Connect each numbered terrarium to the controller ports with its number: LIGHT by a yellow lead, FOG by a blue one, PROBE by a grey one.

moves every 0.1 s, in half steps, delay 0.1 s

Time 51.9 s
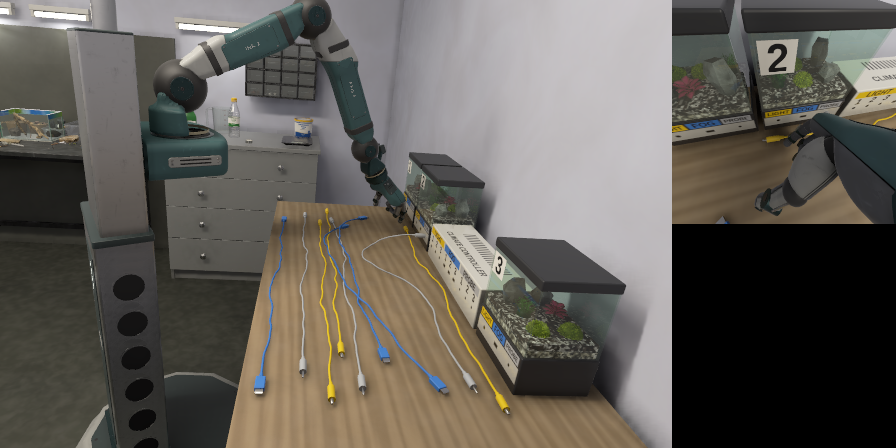C521 R549609568499582558583533455053t515501624i515593626m506544574e483481533

R520508480485472472500
R514506486488482480500
R507502493493490489500
hold
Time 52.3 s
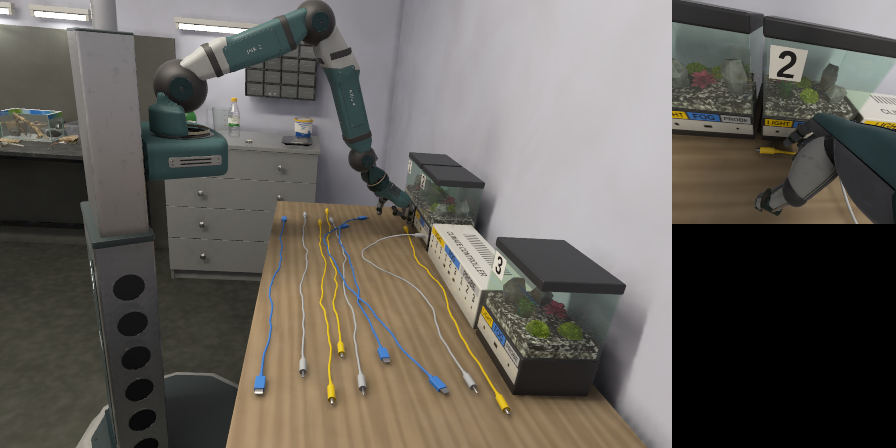C521 R553611564505587550595512470053t515501624i515593626m506544574e486484531

hold
R504504500500500500500
R518518502
R530532506
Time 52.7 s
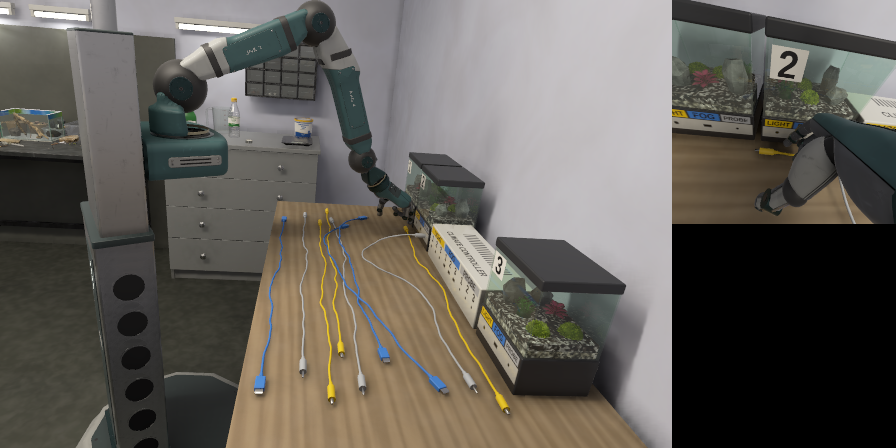C521 R553611564505587549595511471053t515501624i515593626m506544574e486485531

R524536503
R508530499
R500520498
R498512500
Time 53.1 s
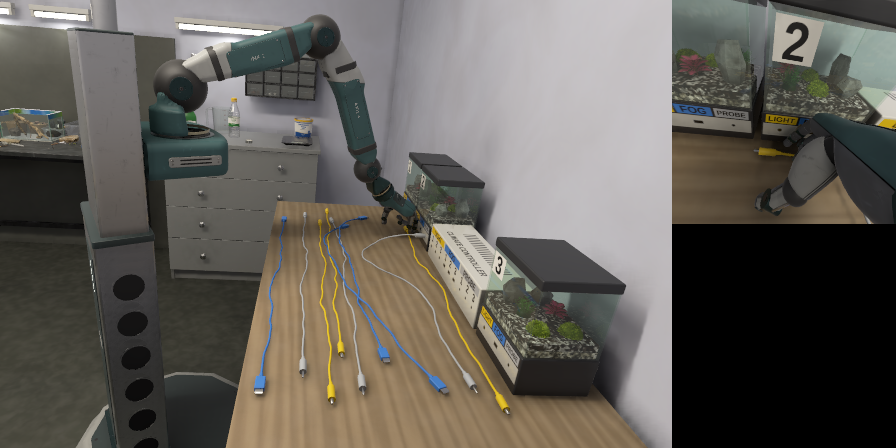C521 R557618565505587549595511470053t515501624i515593626m506544574e489492532

R488506499
R476502497
R470500498
R468500498500498500500
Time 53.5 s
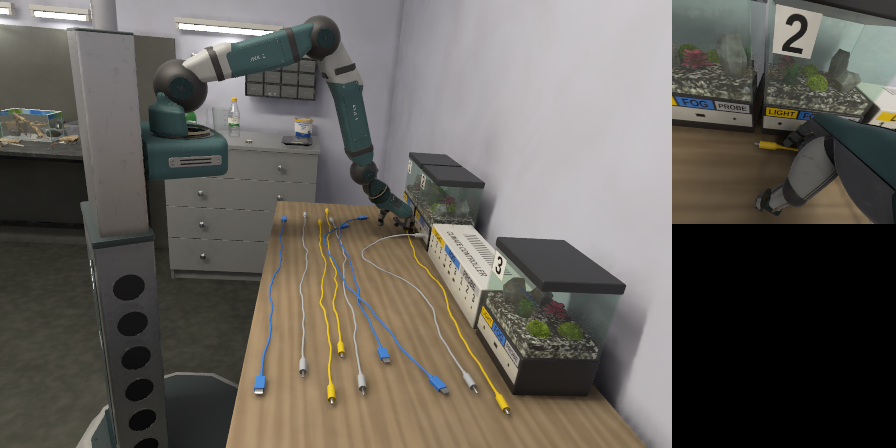C521 R554620564505587549595511471053t515501624i515593626m506544574e490492532

R468500498
R470498498500498500500
R482496500
R492496501
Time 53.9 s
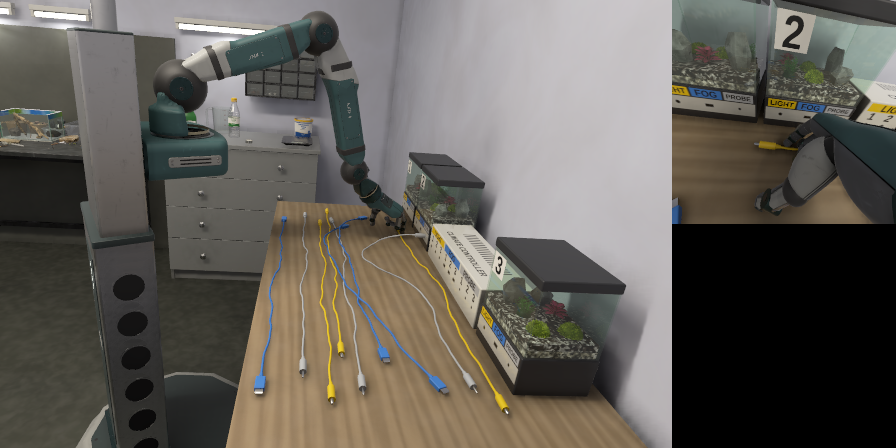C521 R548619564505587549595511472053t515501624i515593626m506544574e488490533

hold
R500498500
hold
hold
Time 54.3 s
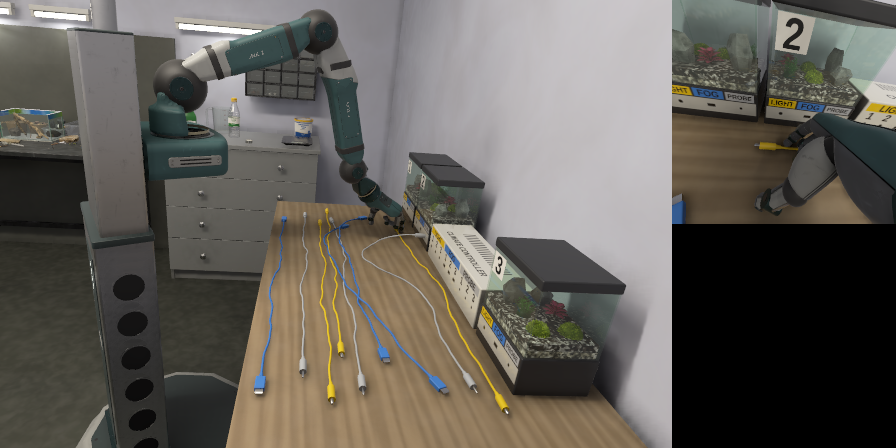C521 R547619564504587549595511472053t515501624i515593626m506544574e488489533

hold
hold
hold
R500492500t500503499i500496498
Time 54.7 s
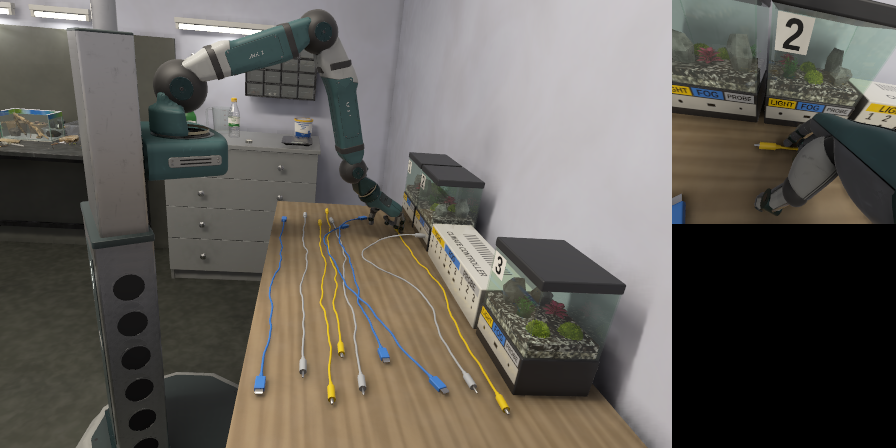C521 R547619564504587549595511472053t515501624i515593626m506544574e488489533

R500486500500500498500t501509494i500489488
R502480500503500494500t501512486i500488485
R506480501506502487500t501512484i501489485
R512490503513504477500t500509487i501490491
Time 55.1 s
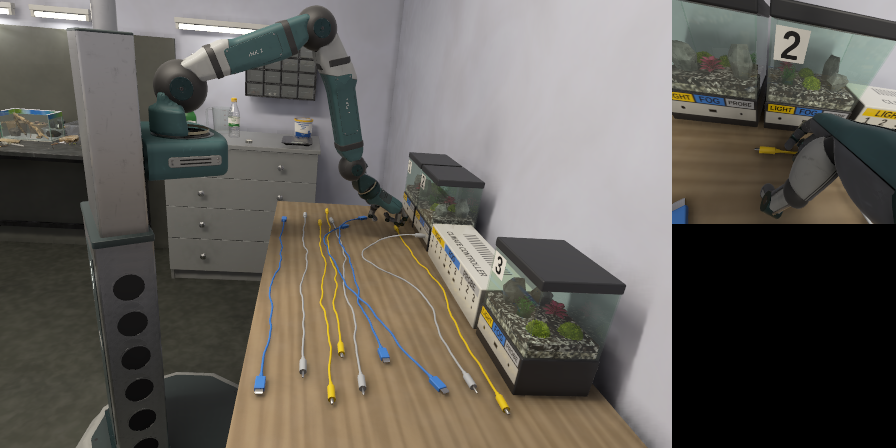C521 R548616564507586550596508472036t516512616i515581613m506544574e487487532

R513504506516504470500t500512493i501490496
R511512505513504473500i501491499
R508510503510502481500t501504499i501495500
R504506500505502489500i500497500
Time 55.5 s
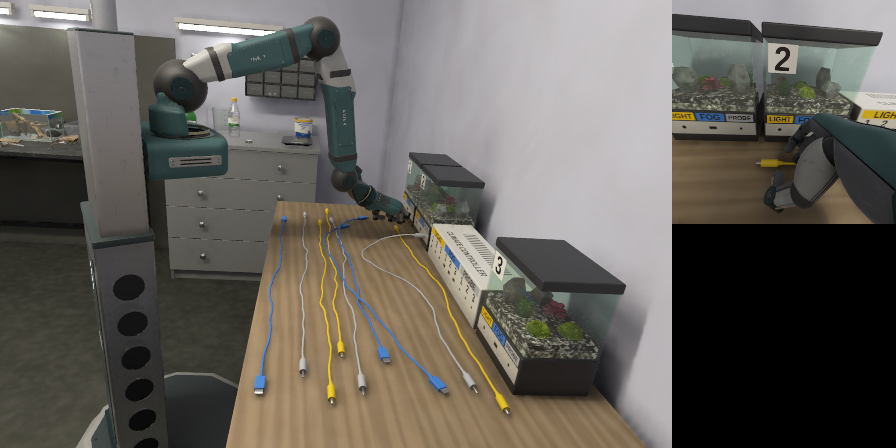C521 R551616565524578558595494469018t516524606i517569608m506544574e489493533

Rt500499500i500498500
hold
Rt500503500
R500500500t500501500i500498499
Rt501506498i501493497m500500498
R502502502t500501500i500498500m500500501
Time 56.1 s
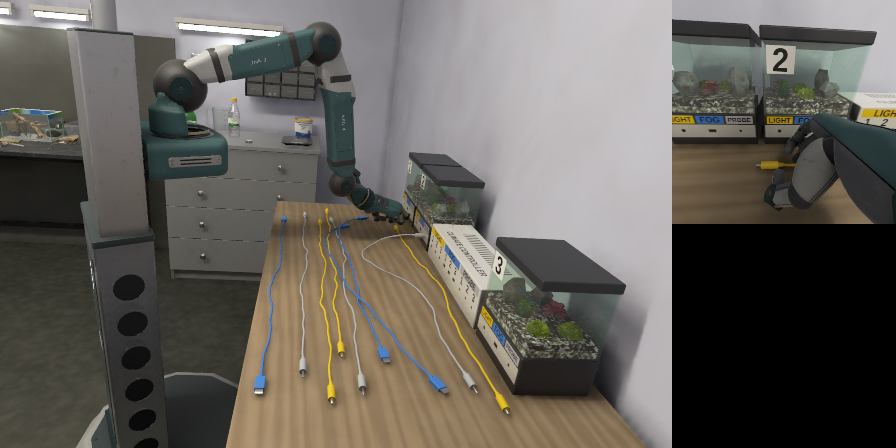C521 R552616565527576559595491469016t517525606i517567608m506544574e490495533

R513508510500500500500t501506499i501496499m500500498
R524514515t500500501i499504501m500500501
R526518517500498500500i499504501m500500501
R521522513i499504501
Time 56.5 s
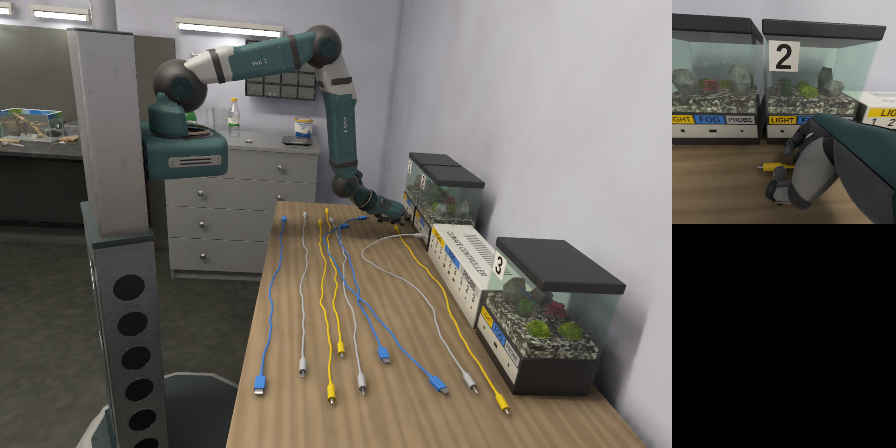C521 R554618567526576559595491469010t517529605i518563606m506544573e491497534

R513522508
R506524503
R502518500
R500514498
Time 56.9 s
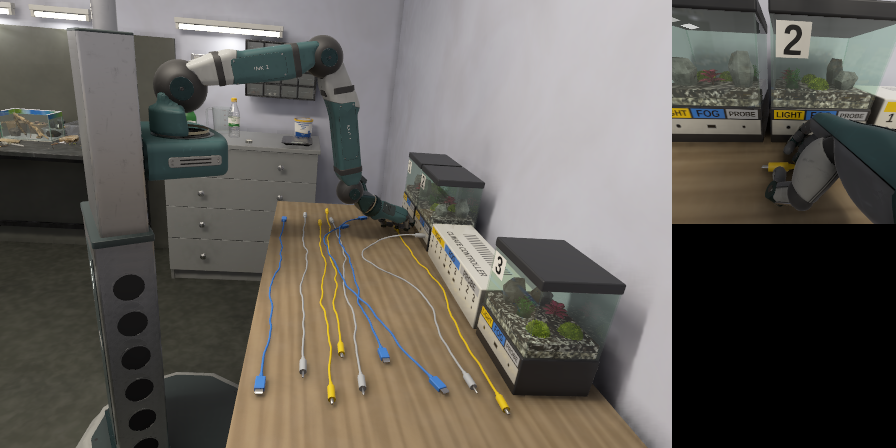C521 R557623569526576559595491470013t517527606i517567607m506544574e492503535

hold
hold
R500502500
hold
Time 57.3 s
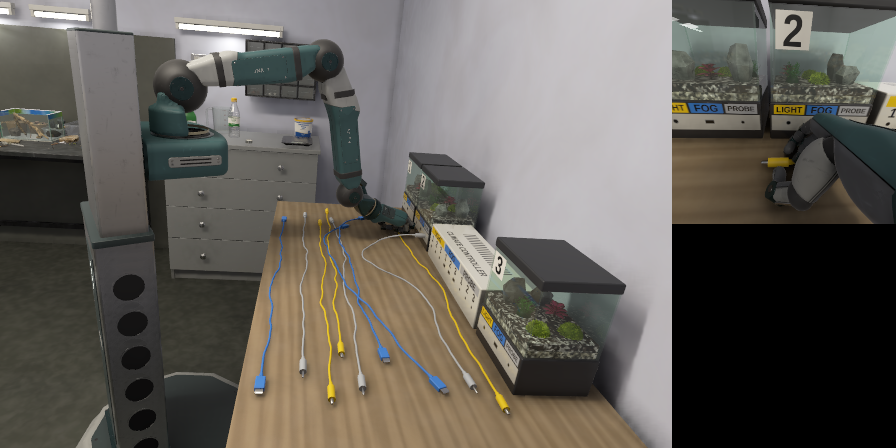C521 R557625569526576559595491470013t517527606i517567607m506544574e493505535

hold
hold
Rt500504500i500495500
hold
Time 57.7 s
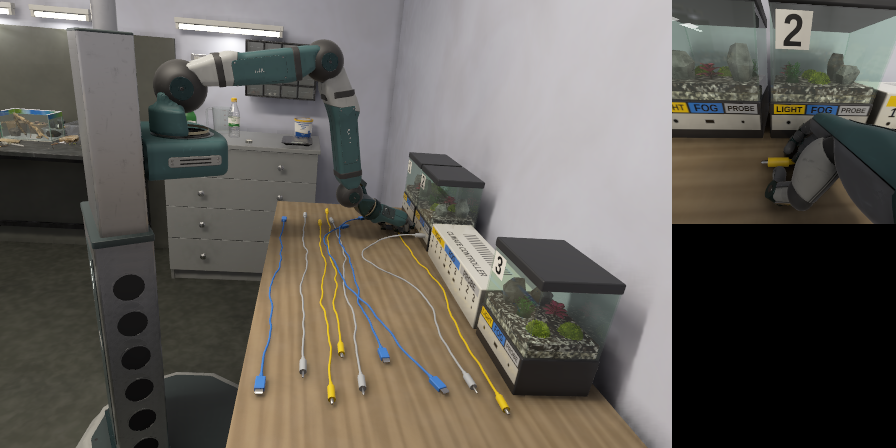C521 R557625569526576559595491470013t517528606i517567607m506544574e493505535

hold
Rt500503500i501495500
Ri501495500
Ri501495500
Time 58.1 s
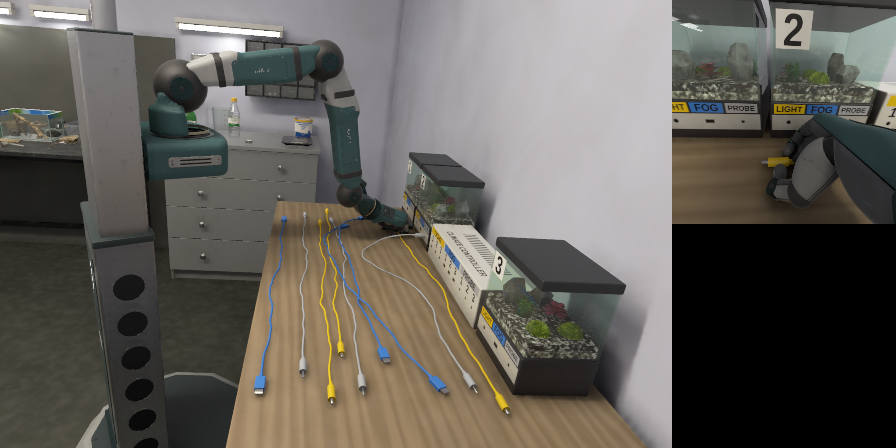C521 R557625569526576559595491470007t518531606i518562608m506544574e493505535

Rt500502500i501495500
Rt500502499i500497498
Rt501511495i502489494m500500497
R500500500t502519490i503483489
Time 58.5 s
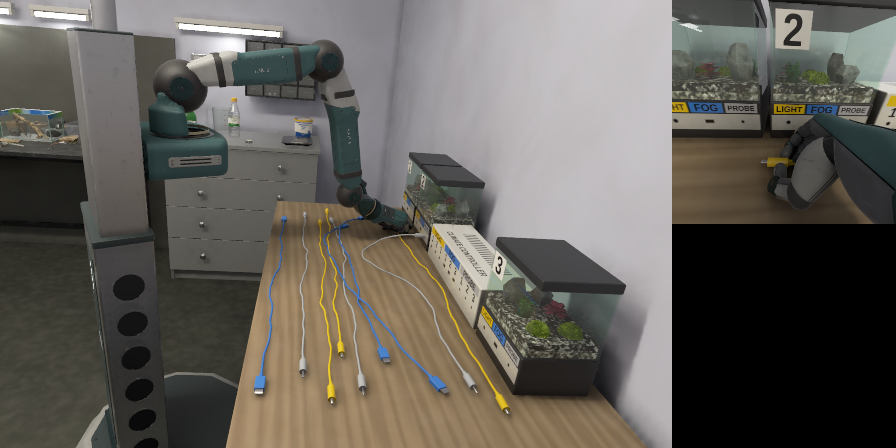C521 R557625569526576559595491470003t518533606i519557608m506544574e493505535

Rt502516492i503486492m500500497
Rt501512494i501489494m500500497
Rt501511494m500500497
Rm500500497
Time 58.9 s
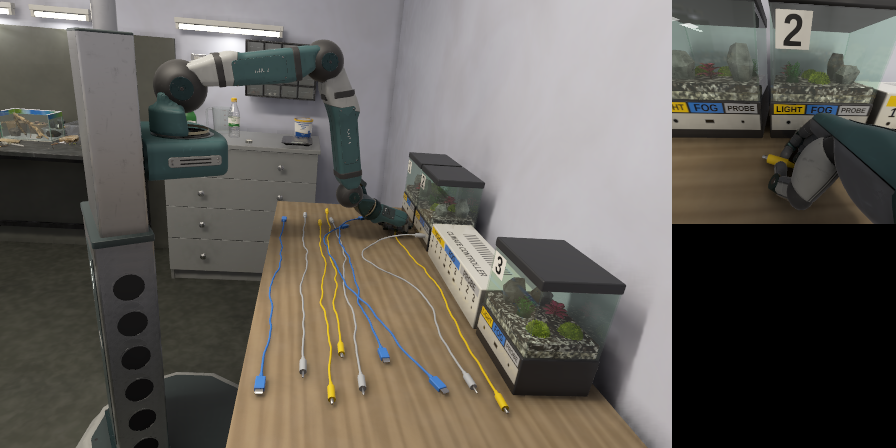C521 R557625569526576559595491470000t518534606i519556608m507544571e493505535

Rm500500497
hold
Rm500500497
hold
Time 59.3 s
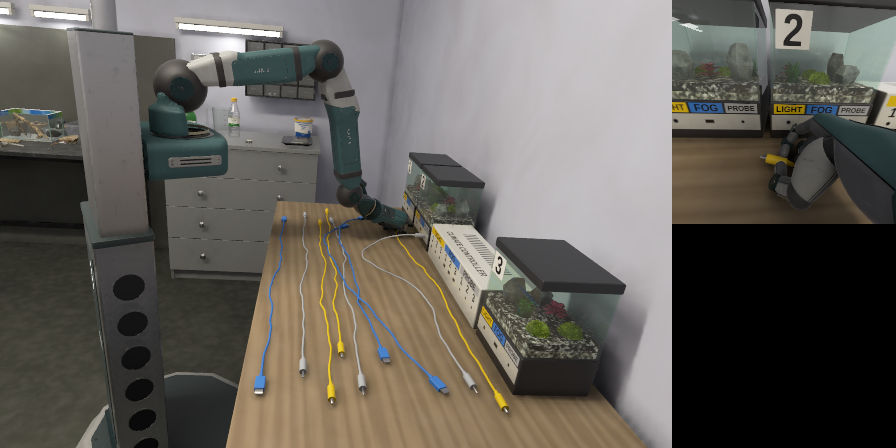C521 R557625569526576559595491470000t518535606i522556608m507544566e493505535

Rm500500497
R496494500
R492486501502500500500
R487474507505502505500t502511494m500501499
R484466514511506509500
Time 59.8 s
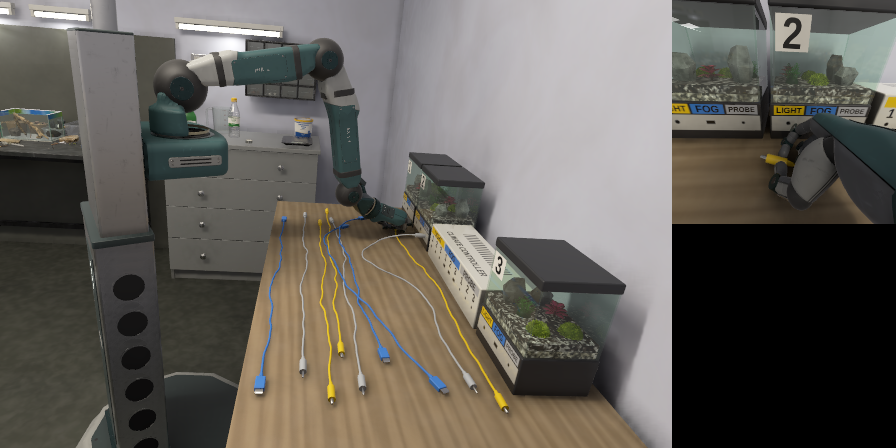C521 R556623569526576560595491470000t518535606i522556608m507544564e492503535

R483466528522514521500
R487468545531522530500
R493468556536528536500
R497470560538532539500
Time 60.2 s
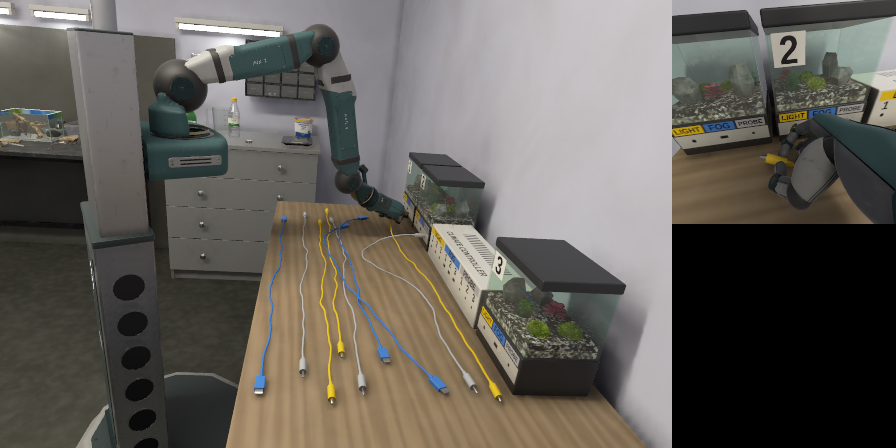C521 R553616575522570568591510461001t518535606i522556608m507545563e489495538

R497474562535534540500t502512493i499488492
R496480564533536542500t503515491i500486490
R500490564531538542500t503517490i501484488
R506502565527540542500t503519488i504482487
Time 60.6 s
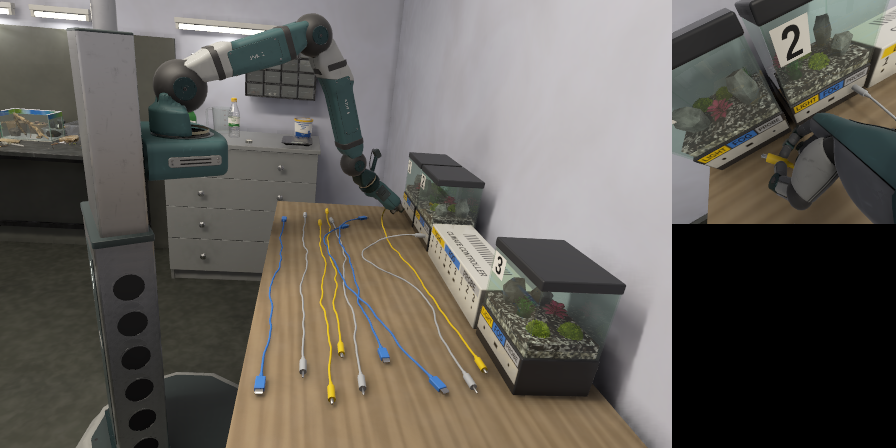C521 R552610589522556580571547448001t519535606i519556608m507545563e484490543

R510510566525542541500t503521486i505481485
R512512566524544539500t503523484i505479483
R511518564520546537500
R509524561516544534500t503524484i506477483
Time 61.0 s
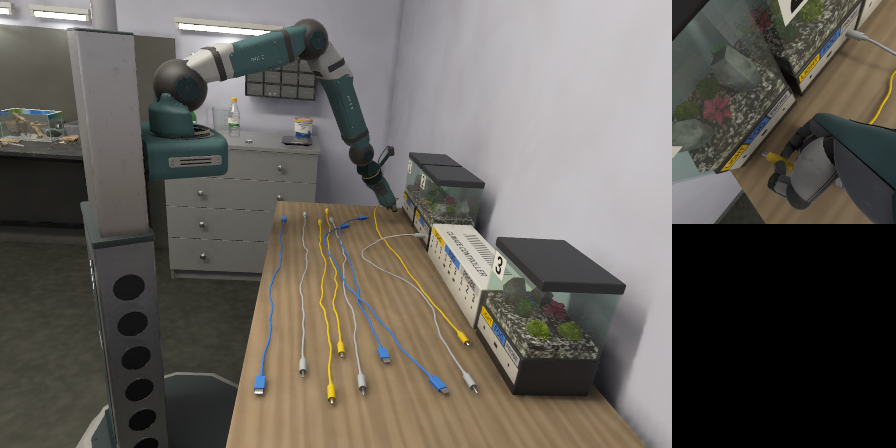C521 R554611603532549581535574442000t519535606i519556608m507545563e482494550

R507524545509534525500
R505518527506522517500
R502510514t502523484i505479483
R501504506502504502500t502520487i504482486m500501498
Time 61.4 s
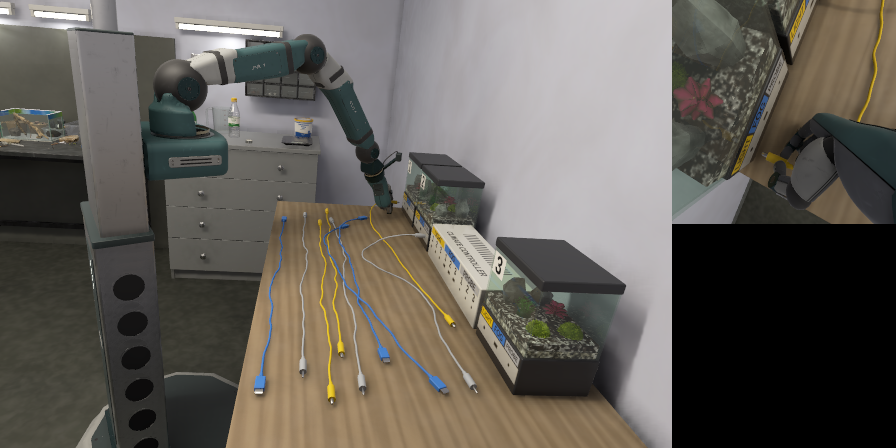C521 R556616612542550576505582444000t519535607i518556609m507545563e481502555

Rt501516491i503485490
Rt501512493i503488492
R500498500
Rm500500501
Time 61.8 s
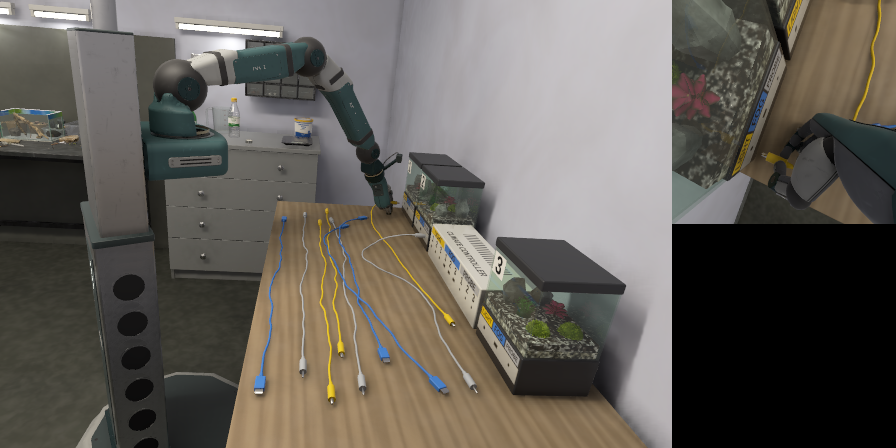C521 R556617613543550576503583444001t519535607i519556609m507546561e481503555

hold
hold
R506500501502504498500
R510502501504506498500
R514502500504506498500
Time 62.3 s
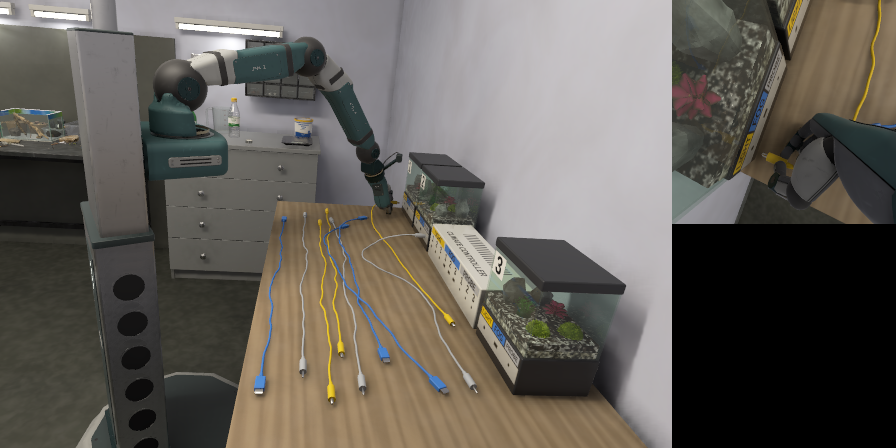C521 R557617613544549576503583445001t519535607i518556609m507546562e481503555

R514500500
R512500499
R510500501
R510500501500502500500
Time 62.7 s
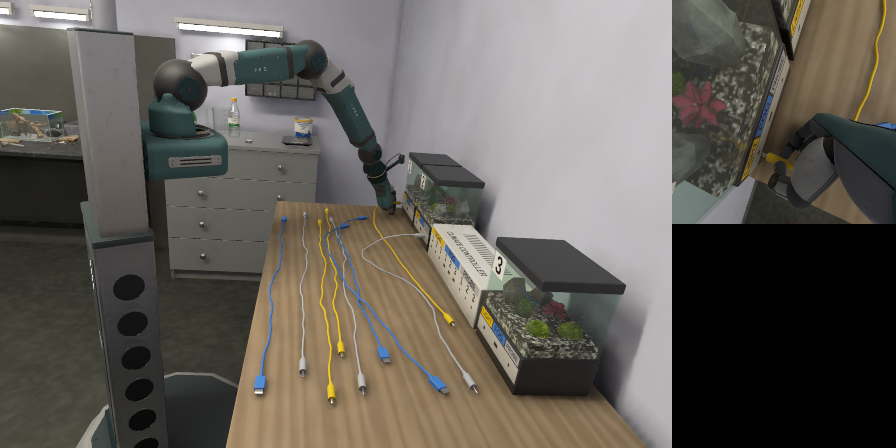C521 R560617614546547575502584446001t519535607i518556609m507546562e482505555

R508500499
R508498499
R508498501t501513493i503487491
Rt502516491i504485489m500499501
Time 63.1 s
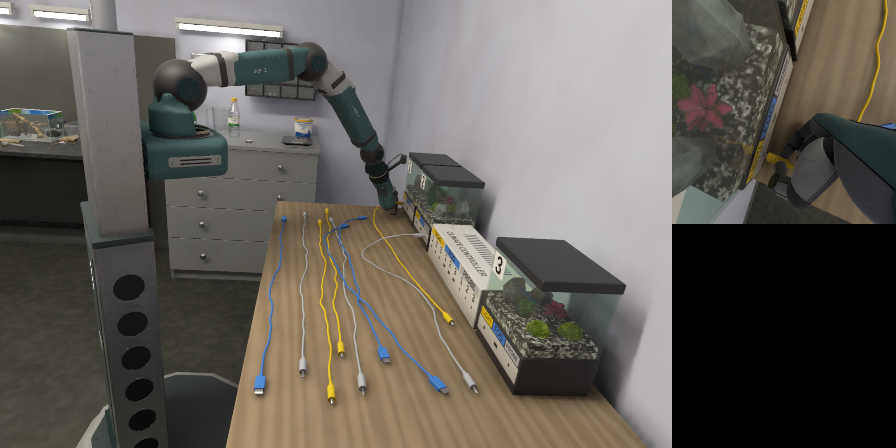C521 R561617614547547575501584446001t519535607i518556609m507546562e483506555

Rt502518489i504483487
Rt503520487i505481485
Rt503522485i505479483
Rt504524484i506477481
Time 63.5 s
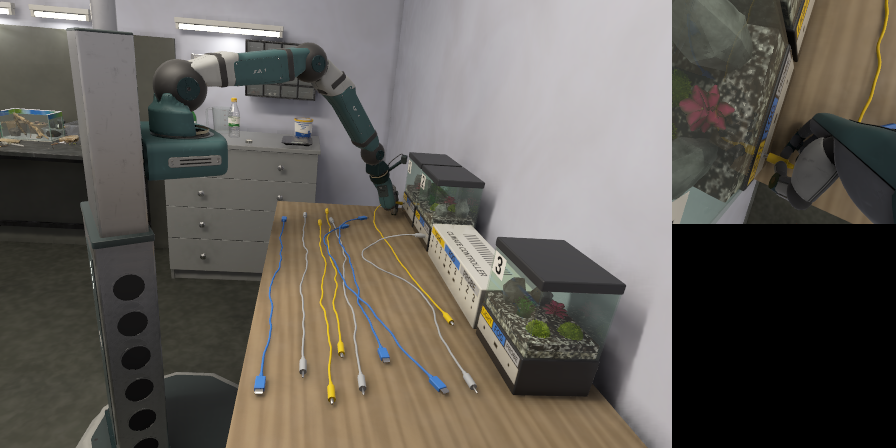C521 R562617614547547575501584446000t518535607i519556609m507545563e483507555

Rt503524484
R504498500502502498500
R506498501504504498500
R506498501504506497500
R508496501506506497500
R512494501
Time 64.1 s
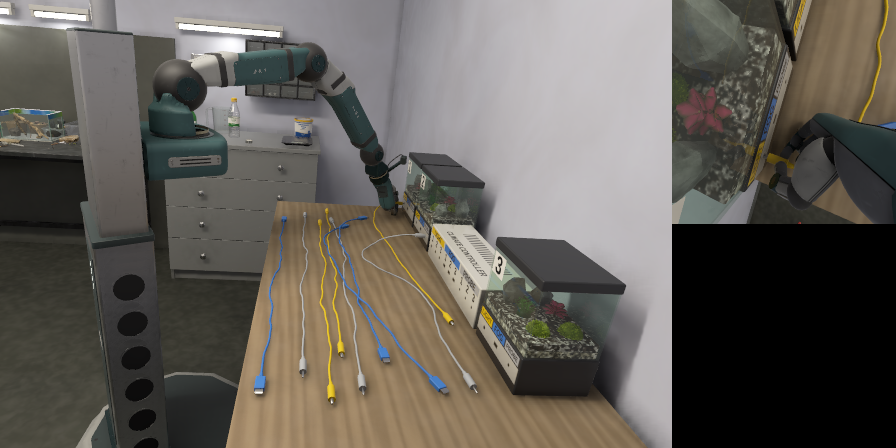C521 R562617613548546575501585447000t518535607i518556609m507545563e483506555

R514494504
R516494504
R518492504
R520492502
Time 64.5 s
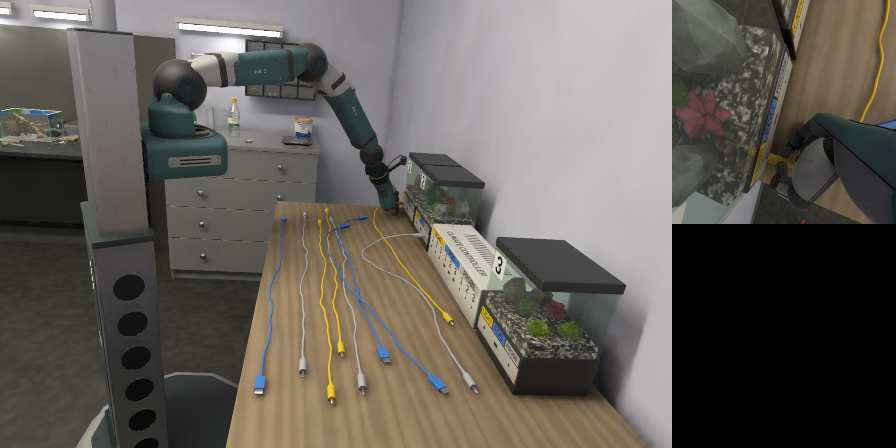C521 R562617614550544575500586449000t517535606i518556609m507545563e483507555

R522492503
R520492502
hold
R506492503
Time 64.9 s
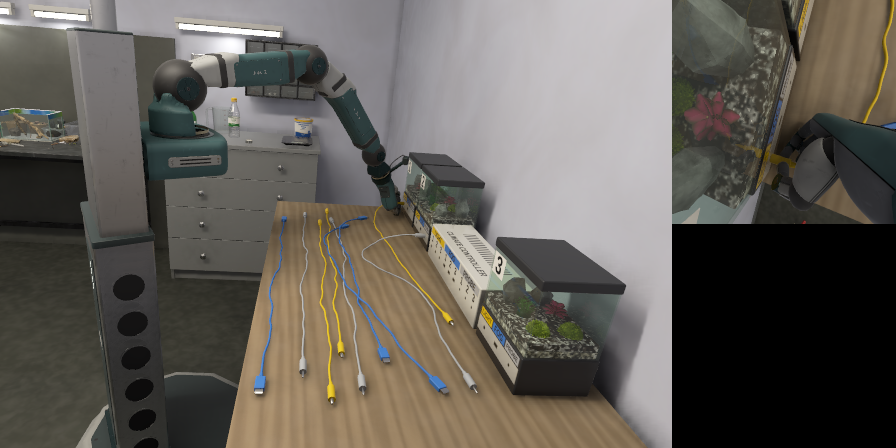C521 R564617614550544574500586449000t515536606i518556609m507545563e483508555

R500492502
hold
R500492500
hold
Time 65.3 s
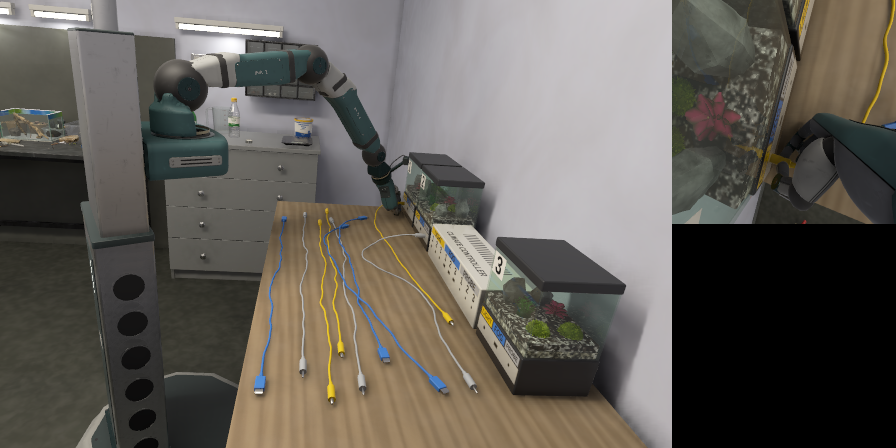C521 R564617614550544574500586449000t516536606i518556609m507545563e483508555

hold
R502494500
R502494498t505518489i505481485
R500496498500500500500t501506497i501492496
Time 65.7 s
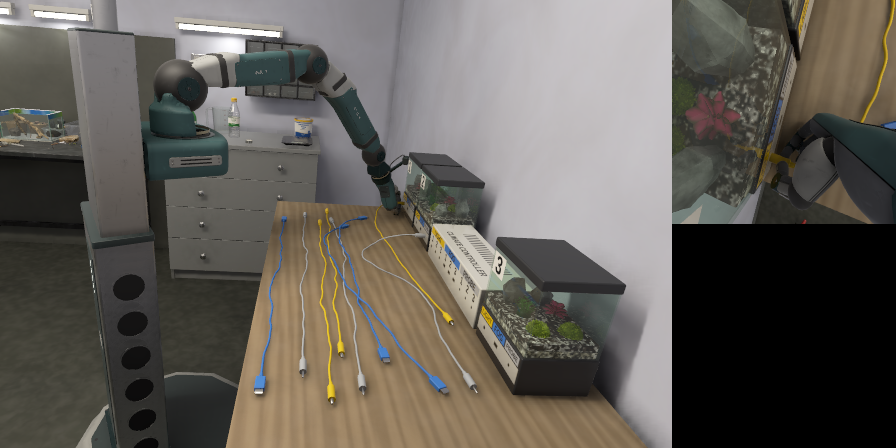C521 R564616614550544574500586449000t517536606i518556609m507545563e483508555

R498500498t500499500i500501500
Rt500496500i500503500
R498500500t500494501i500505499
R496500500t500489501i499511498m500499505
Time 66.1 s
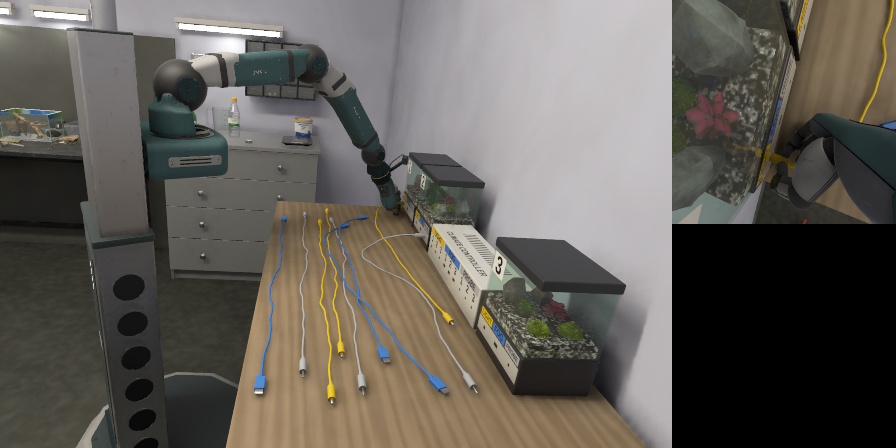C521 R564616614551543575500586449002t517535606i518559610m507545563e483507555

R496498500t500494500i499510498m500498507
R492494497i499506499m500498508
R486488498i500500499m500500506
R476476497498498500500i500498500m500501504
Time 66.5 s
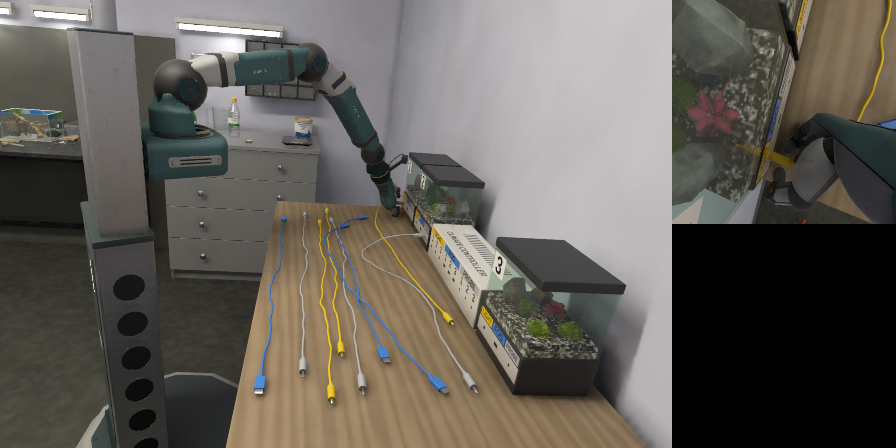C521 R563615614550544575500586449014t517527607i517569608m507543569e483506555

R466466494498494502500i500498500m500501503
R452460482494488501500
R438464466488480501500
R424476447480470502500
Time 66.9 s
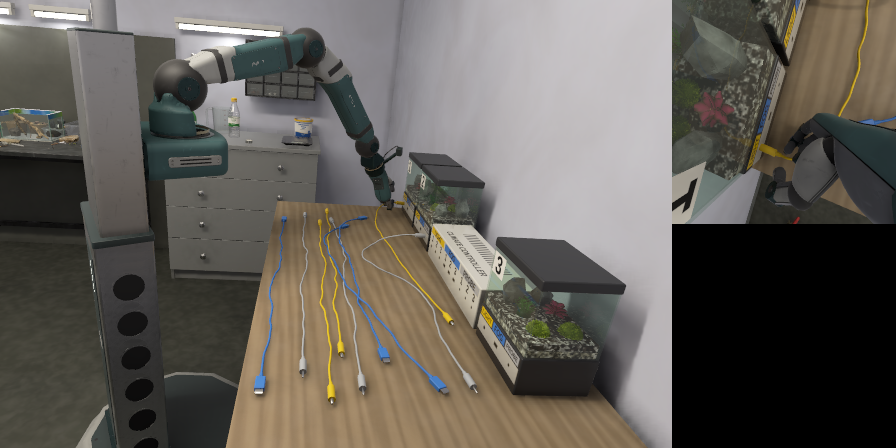C521 R556609612547545576502585447013t517527606i517567608m507544574e480496554

R415488432473462503500
R406494424471458505500
R402494426473456505500
R397492431475458505500
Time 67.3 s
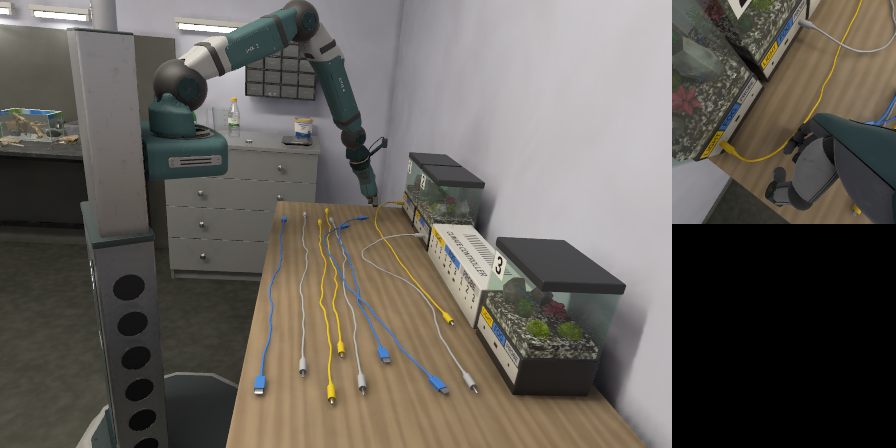C521 R538606599527559576516575436013t517527606i517567608m507544574e475481549

R395492433479458506500
R395492435479458506500
R395490437481458508500
R395490437481458510500
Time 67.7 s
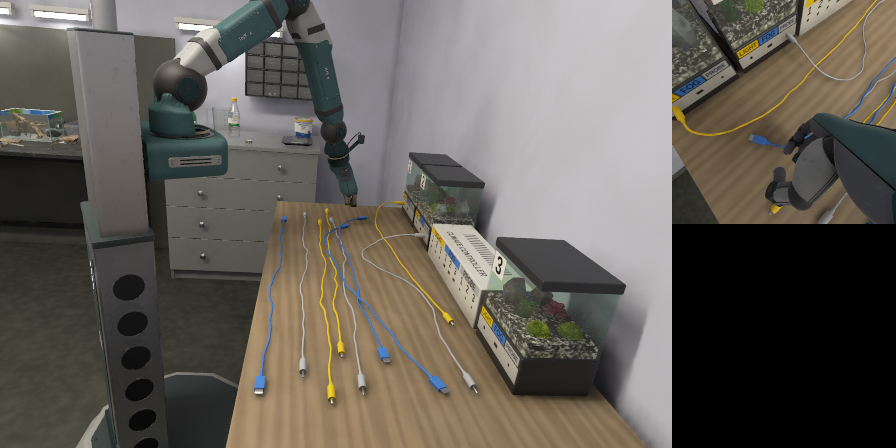C521 R515604584502571570535565433013t517527606i517567608m507544574e469470544

R395490437483458510500
R395488437485456510500
R394484439485456510500
R398482444487458510500
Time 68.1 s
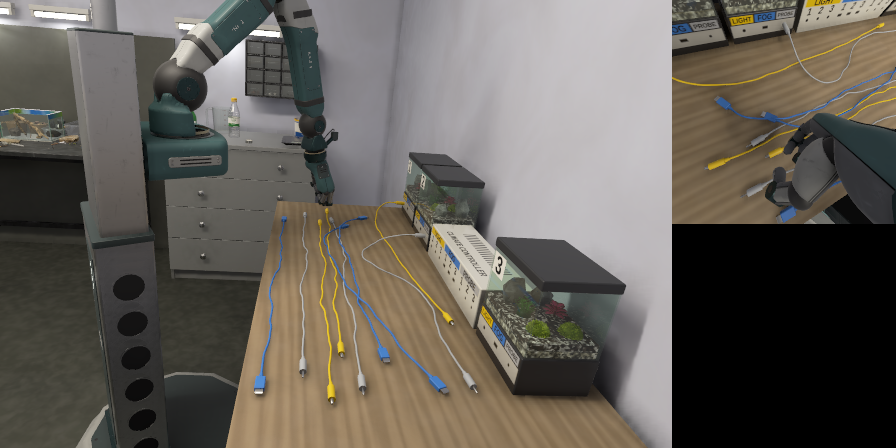C521 R491602569478579558551560438013t517527606i517567608m507544574e462461539

R407484449489462511500
R432488462491470509500
R457492475495480505500
R479496487498490504500
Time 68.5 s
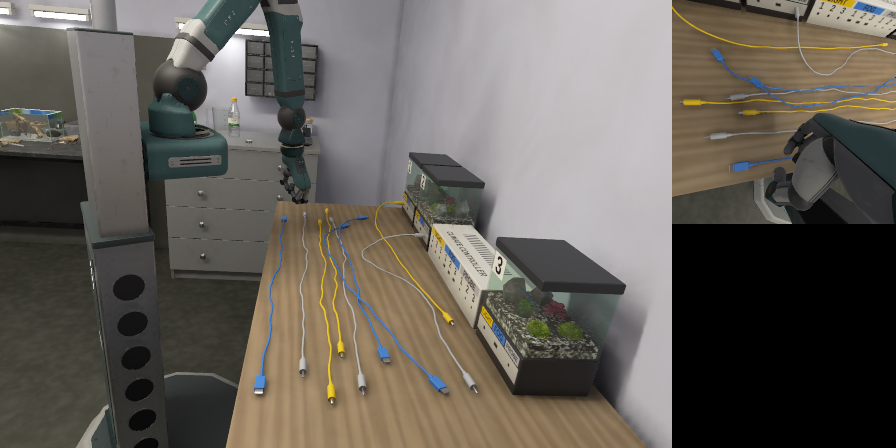C521 R472599558459581543563559449013t517527606i517567608m507544574e455454535

R492498497
R498500500
hold
hold
B500500498
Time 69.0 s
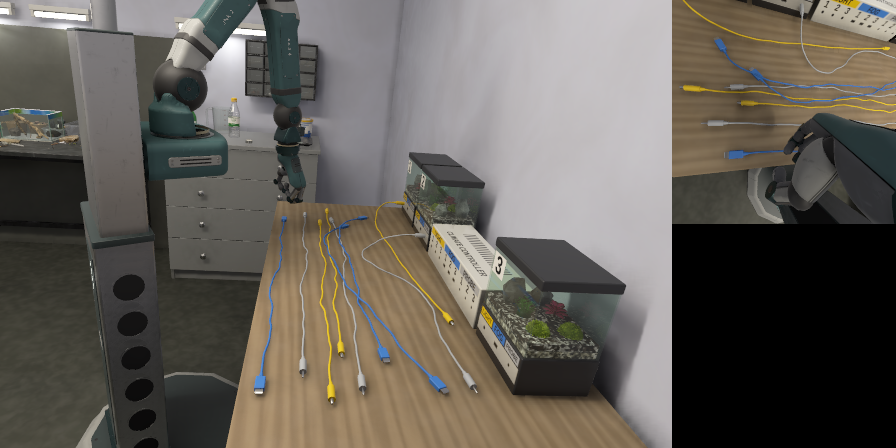C521 R469598556456580540564559451013t517527606i517567608m507544574e454454534

B499500494
B498500487
B498500479
B497500472
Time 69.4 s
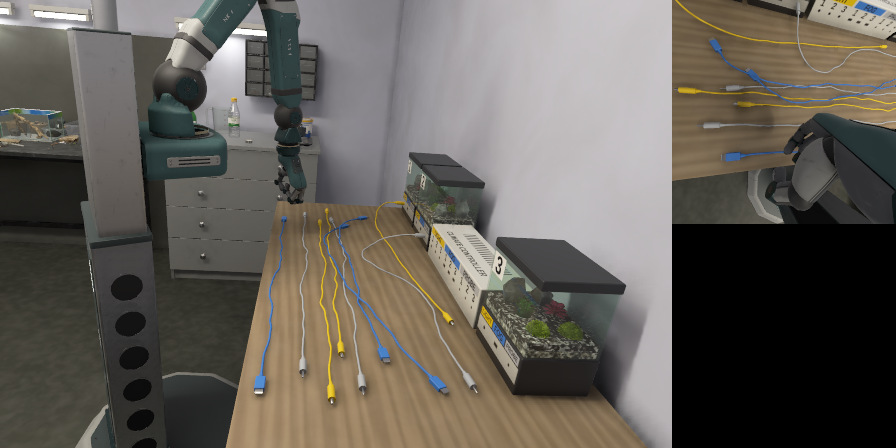C521 R470598554457580541563559450013t517527606i517567608m507544574e454454533

R502500498 B496500465
B495500459
B495500453
B494500448
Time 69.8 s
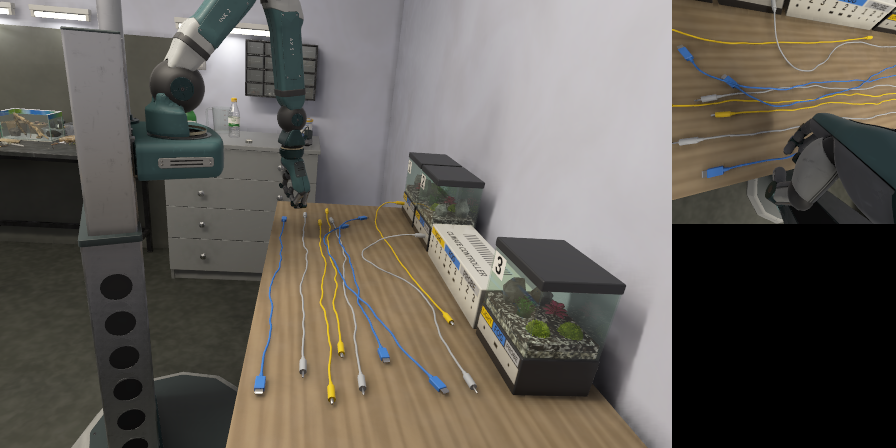C521 R474598545462580545557559443013t517527606i517567608m507544574e456454527

B494500442
B493500437
B492501432
B492501428
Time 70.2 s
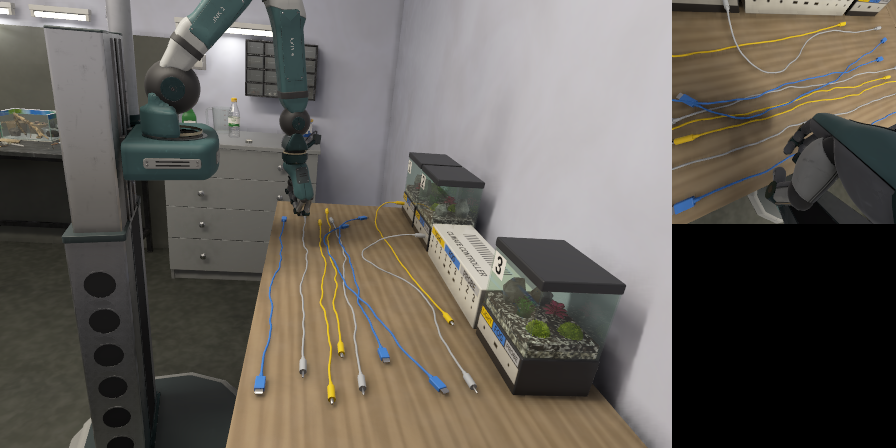C521 R478598533469580551548559435013t517527606i517567608m507544574e458454516

B492501424
B491501422
B491501419
B491501417
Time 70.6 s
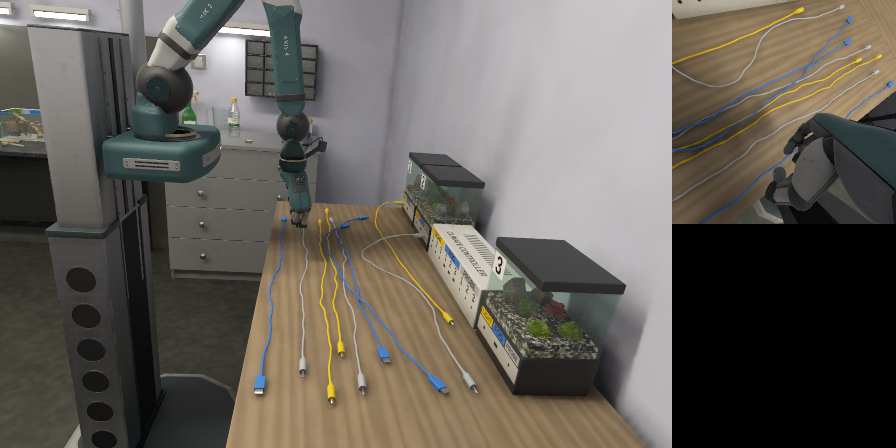C521 R481599511483580557530559425013t517527606i517567608m507544574e458454502

B490501415
B490501415
B490501414
B491501415
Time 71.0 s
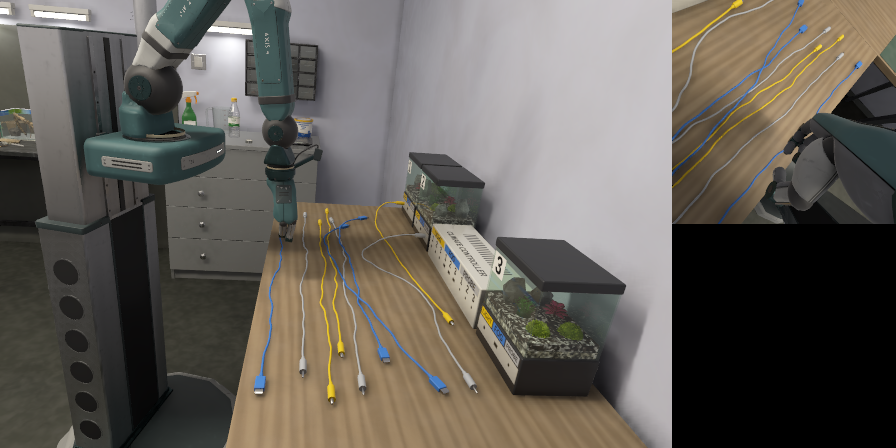C521 R478598489498580559510559420013t517527606i517567608m507544574e453454486

B491501416
B491501417
B491501419
B491501422
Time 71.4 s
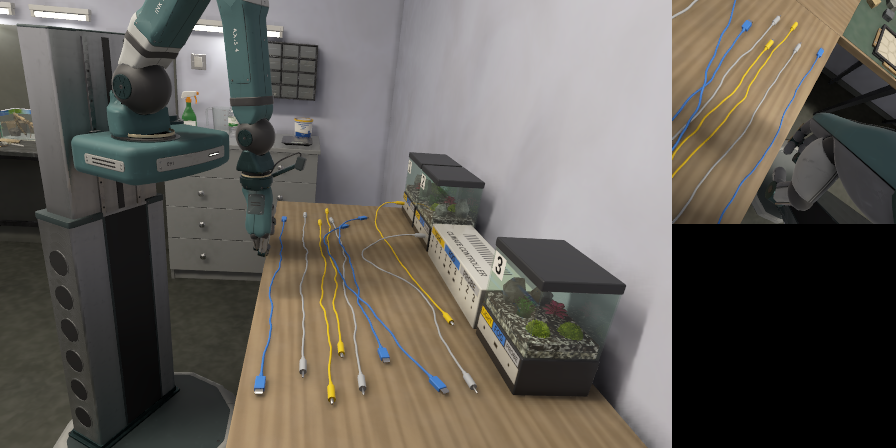C521 R470598468512580558490559420013t517527606i517567608m507544574e445454472

B491501426
B492501429
B493501433
B493501438
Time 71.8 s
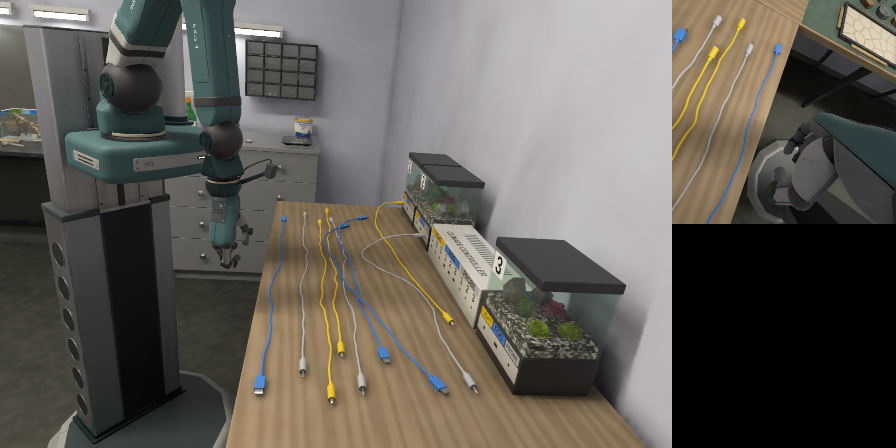C521 R458598453525580554473559424013t517527606i517567608m507544574e434454461

B494501444
B495501449
B495501455
B495501460
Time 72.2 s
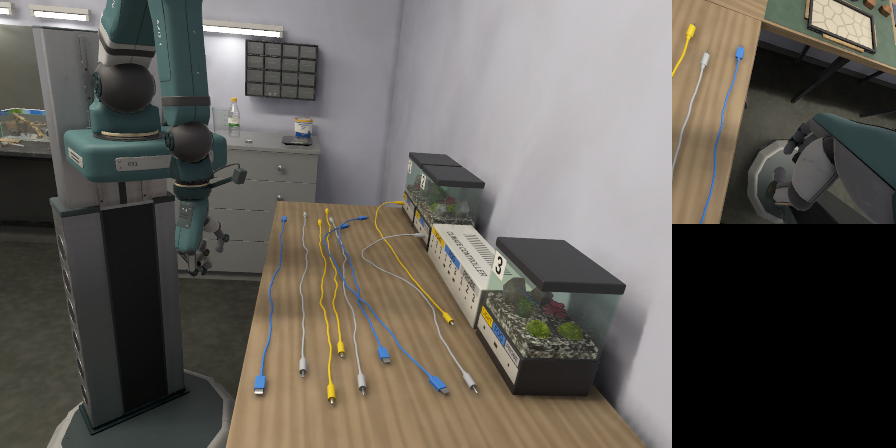C521 R448598443533580549461559430013t517527606i517567608m507544574e425454455

B496501467
B498500474
B498500481
R502500500 B499500487
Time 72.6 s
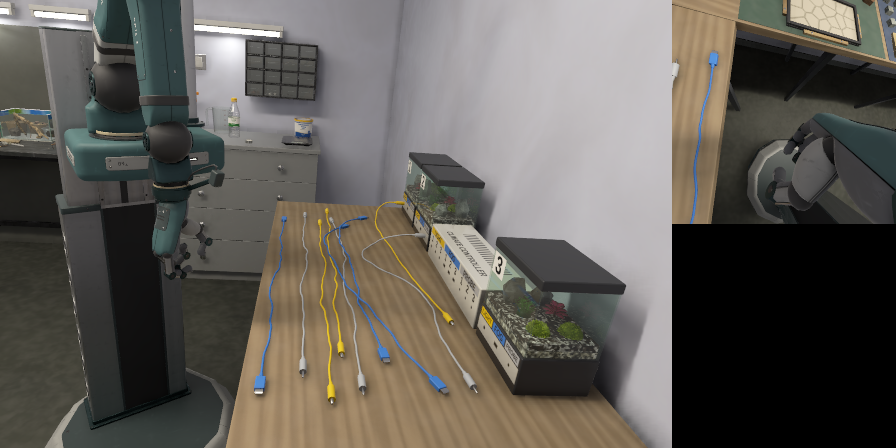C521 R441598438538580546454559434013t517527606i517567608m507544574e419454452

hold
B504500504
B511501514
B520501525
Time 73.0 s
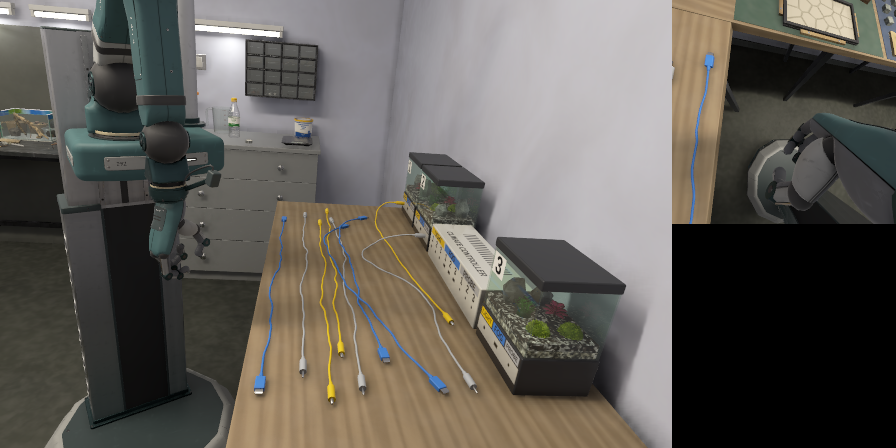C521 R441598438538580546454559434013t517527606i517567608m507544574e418454451

B529501534
B537502542
R502500500 B544502552
B550503560
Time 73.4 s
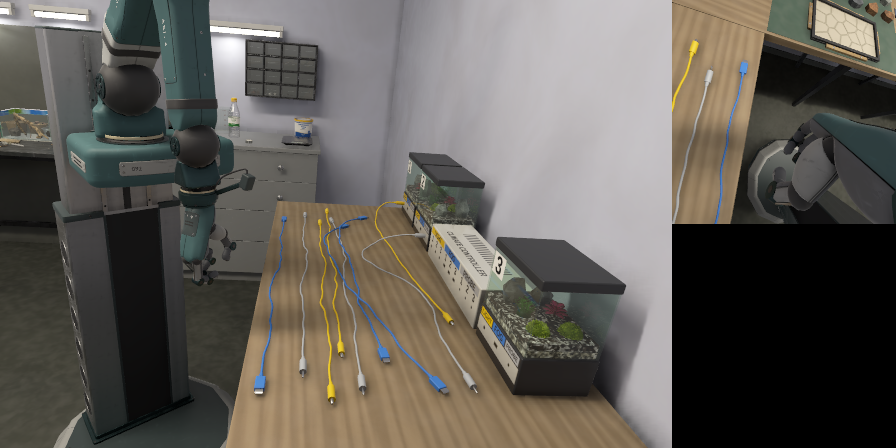C521 R454598435533580549461559430013t517527606i517567608m507544574e431453447

R502500501500498500500 B555503568
B558504574
B561504577
B562505579
